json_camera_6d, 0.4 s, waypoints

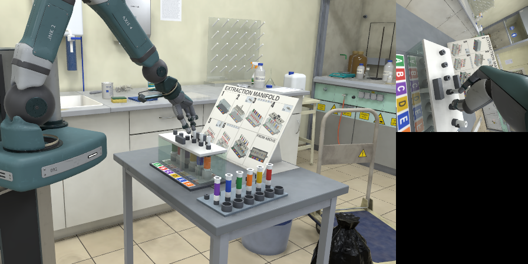R -24 -12 1241, 33 94 9, 43 -24 87, 10, tips 15 28 124, 15 63 125, 6 43 74. Base. Camera 464, 3 -97 -25
{"arm": {"position": [-0.024, -0.012, 1.241], "rotation": [-0.840, 0.250, 0.482, 0.431, -0.235, 0.871], "gripper": 0.010, "thumb": [0.015, 0.028, 0.124], "index": [0.015, 0.063, 0.125], "middle": [0.006, 0.043, 0.074]}, "base": [0.000, 0.000, 0.000]}

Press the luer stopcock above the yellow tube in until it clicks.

{"arm": {"position": [-0.026, -0.002, 1.241], "rotation": [-0.846, 0.244, 0.474, 0.430, -0.213, 0.877], "gripper": 0.021, "thumb": [0.015, 0.022, 0.124], "index": [0.015, 0.076, 0.126], "middle": [0.007, 0.043, 0.074]}, "base": [0.000, 0.000, 0.000]}
